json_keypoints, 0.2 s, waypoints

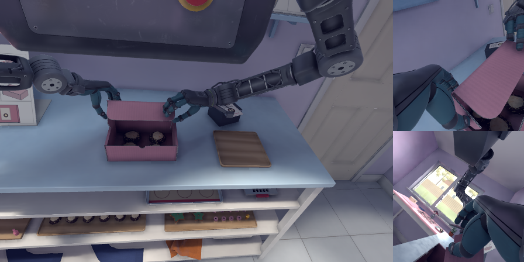R 210 -83 183, -16 75 -64, -28 59 76, 40, tips 15 22 124, 23 77 125, 6 77 124, -10 40 64. L 265 121 172, 3 -29 -96, -85 50 -18, 51, tips 15 -14 125, 21 -79 125, 4 -80 126, -12 -81 122. Base. Camera -376 -10 624, 74 -21 -64, -16 -98 13
{"right": {"points": [228.6, -172.7, 260.0, 217.9, -100.1, 160.4, 201.2, -64.9, 206.0], "thumb": [15.2, 22.0, 123.9], "index": [23.4, 77.0, 125.1], "middle": [5.8, 77.0, 124.1], "ring": [-10.0, 40.3, 63.5]}, "left": {"points": [260.5, 155.8, 286.5, 234.7, 138.7, 165.3, 294.7, 103.5, 178.1], "thumb": [14.6, -13.8, 124.5], "index": [20.9, -79.5, 124.9], "middle": [4.1, -79.8, 125.8], "ring": [-12.4, -80.8, 122.0]}, "base": [0.0, 0.0, 0.000]}

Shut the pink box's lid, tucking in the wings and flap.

{"right": {"points": [224.1, -171.4, 257.4, 215.3, -100.0, 156.9, 197.9, -64.5, 201.1], "thumb": [15.2, 22.1, 124.0], "index": [23.4, 76.8, 125.0], "middle": [5.8, 75.9, 123.7], "ring": [-9.9, 40.2, 63.6]}, "left": {"points": [270.9, 145.9, 298.0, 232.8, 144.4, 177.7, 297.9, 101.8, 182.9], "thumb": [14.6, -9.8, 124.5], "index": [20.9, -83.5, 125.9], "middle": [4.1, -82.9, 125.8], "ring": [-12.4, -83.9, 122.1]}, "base": [-0.2, -0.2, 0.000]}
